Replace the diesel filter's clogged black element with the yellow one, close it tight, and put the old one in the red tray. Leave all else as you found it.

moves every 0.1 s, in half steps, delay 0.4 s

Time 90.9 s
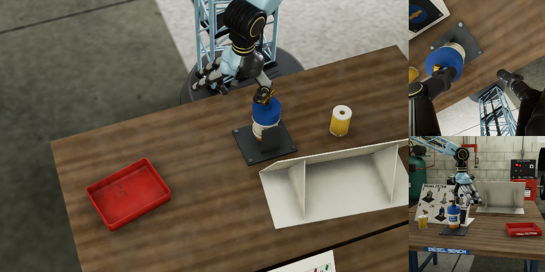C553 R514844542498600501405498533071t500453675i530625657m500547678r470625657e584735626

R532500552500504500500
R506498558t500498500
R479498555500502500500t500499500
R460498542502504499500
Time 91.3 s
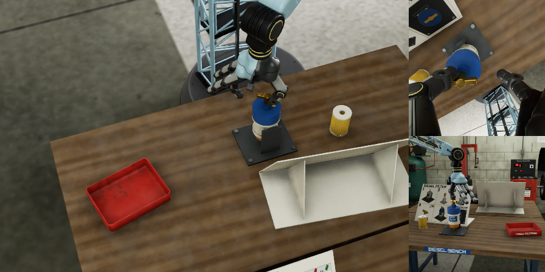C553 R526845543498600501407498536073t500451676i530625657m500547678r470625657e591735630

R446500517t500501500
R445500494501504502500t500503500
R454500470501504502500e477524462
R470500452500504500500t500504499e481532458
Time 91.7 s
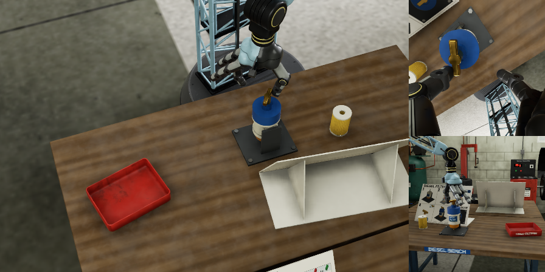C553 R523844554498600500408498538077t500447676i530625657m500547678r470625657e592729636

R494500443500504500500
R518500448500504500500
R539500465500504500500
R546500481t500499500
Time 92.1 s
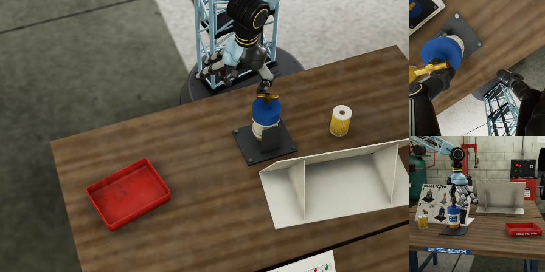C553 R513844549498600501409497541074t500450676i530625657m500547678r470625657e586733629

R541500499498502501500
R534500507498502501500t500499501
R531498497t500499501
R532500484
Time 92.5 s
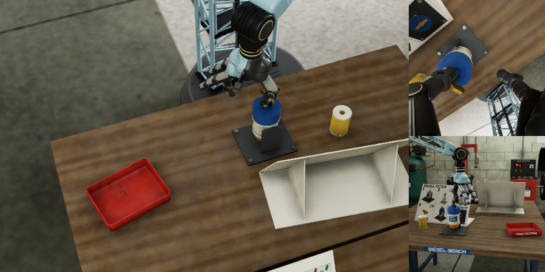C553 R520844541498600502410497543072t500452675i530625657m500547678r470625657e588737626

R533500496e520506506
R534500518
R522498521
hold
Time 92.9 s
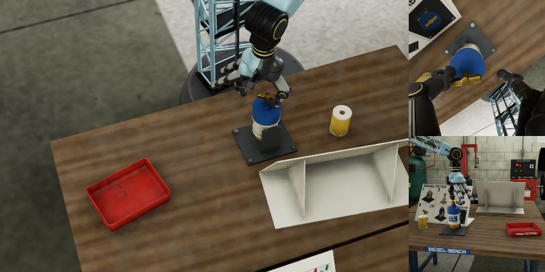C553 R527844540497600501410497544074t500450676i530625657m500547678r470625657e592737629

hold
hold
hold
hold
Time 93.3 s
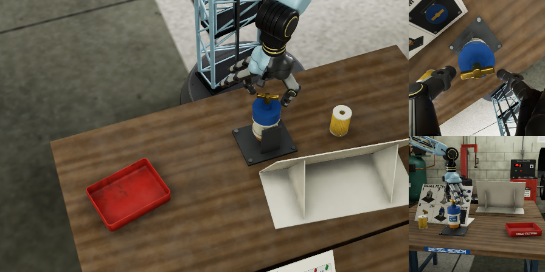C553 R532844543497600501410497544074t500450676i530625657m500547678r470625657e596736632

R501500497500486500500t500503500m500497500
R501498497500472500500t500507500m500493500
R501496497500466500500t500510500m500490500
R499496498500468500500t500512499m500489500
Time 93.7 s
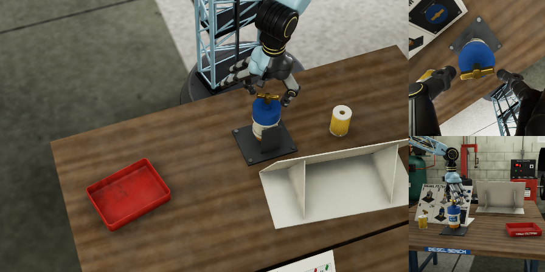C553 R532844543497600501410497544074t500450676i530625657m500547678r470625657e595736632

R500498500500480500500t500502499m500496499r500499501
R502500499t500509498i500495504m500481496r500495504
R502500499t500521494i500493506m500464488r500493506
Rt500530490i500493506m500453481r500492506
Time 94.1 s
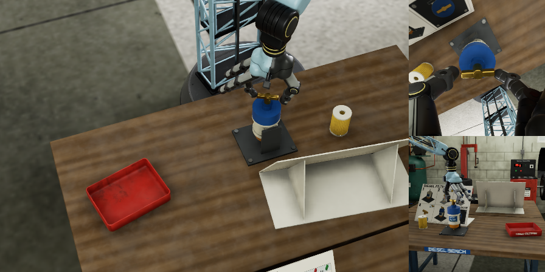C553 R532844542497600501403497523059t500459676i530625657m500541678r470625657e593733633

Ri500492506r500492506
Rt500532490i500492506m500450480r500492506
R502496499i500492505r500492505
R502486499i500492505r500492505
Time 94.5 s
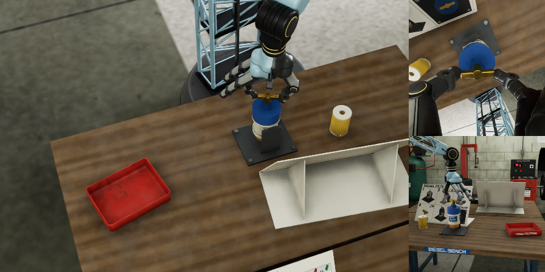C553 R532844542497600501402497520054t500461675i530619662m500538677r470618662e592733633

R502476504i500492505r500492505
R508476518500498500500i500492505m500450479r500492505
R514486537500496500500i500492505r500492505e514480531
R522510560500494500500i500492504r500492504e523478542
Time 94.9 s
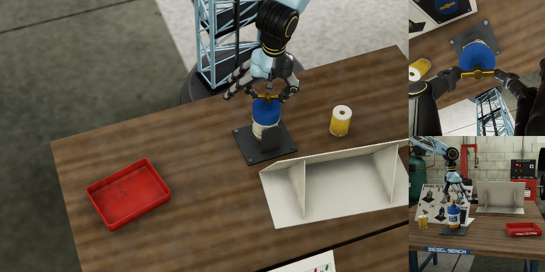C553 R532843542497600501402497520053t500462675i530609669m500539678r470608669e592732633

R530534577500494500500
R532552582500494500500
R532560582500492500500i500497501r500498501
R531568578502492499500
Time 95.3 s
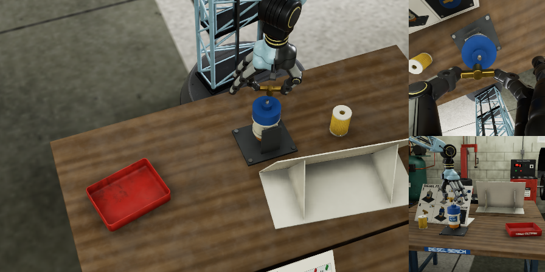C553 R535841550497600500401497517053t500462675i530599674m500538677r470599675e595728640

R531574574502492499500e520500520
R527580567501494502500
R525586561501492502500
R519590553500492500500
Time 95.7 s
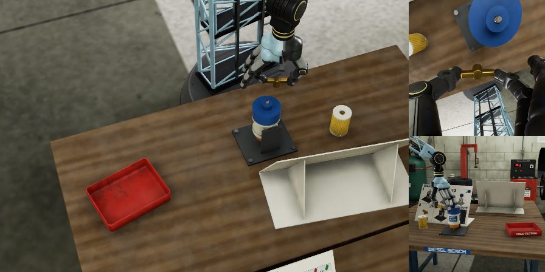C553 R542854567498600500401498511053t500462675i530595676m500538677r470595676e598723648

R515592544500494500500
R511588530500494500500e503532463
R507578516500494500500e502534460
R503556507e497526469
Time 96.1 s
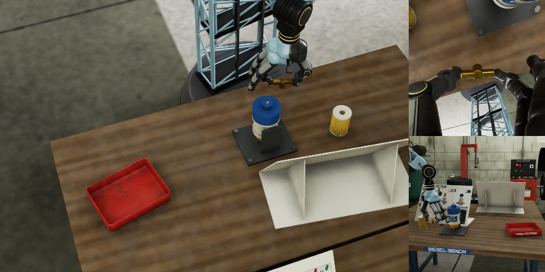C553 R547872580497600500400497506053t500462675i530594676m500538677r470595676e601726648

R499532503e496516480
R501512502e498506490
Re498502496
hold
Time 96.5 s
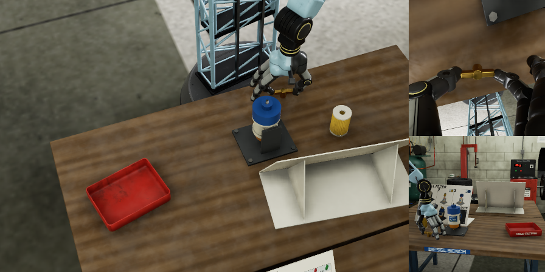C553 R548889585497600500400497502053t500462675i530594676m500538677r470595676e602732641

hold
Rt500516496m500473493
Rt500499500m500499500
Rm500500501
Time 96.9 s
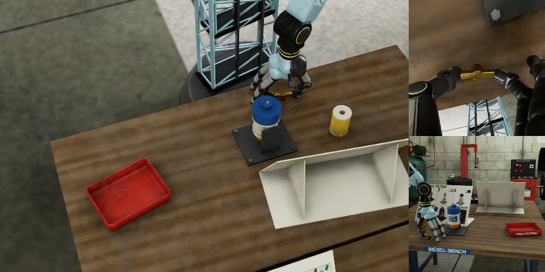C553 R548891585497600500400497502054t500462675i530594676m500539678r470595676e601733640

Rm500501500
Rt500499500
R500496500
R500484500t500495500i500502499m500503500r500502499
R499470498497500499500t500490500i500515492m500508500r500516492
R494454492489500500500t500487501i500517491m500512500r500520488
R490442483480498500500t500487501i500516490m500512500r500520487
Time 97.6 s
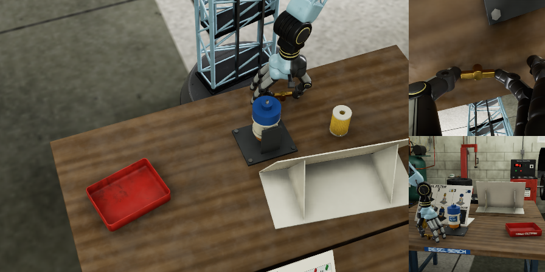C553 R548891585497600500400497502059t500460675i530594676m500541678r470595676e602733640

R485434472472498501500t500488500i500515490m500511500r500514489e461436550
R480430461468498501500t500489500i500512491m500510500r500510492e448432551
R477430458466498502500t500491500i500509493m500507500e432432548
R475432454465498500500r500505496e420434542
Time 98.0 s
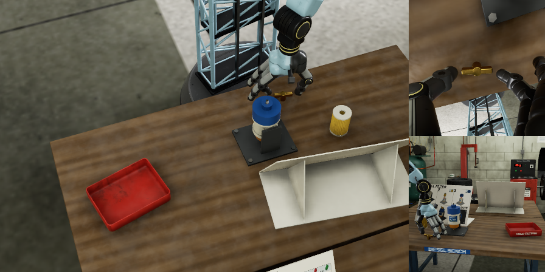C553 R548883583497600495400497502078t500450676i530609669m500551678r470611668e598725646

R478442460470498500500i500505496r500504496e422446532
R484452463474500501500r500502498e433458526
R485458467477500502500i500502498e451470522
R484460470478498501500e490488517
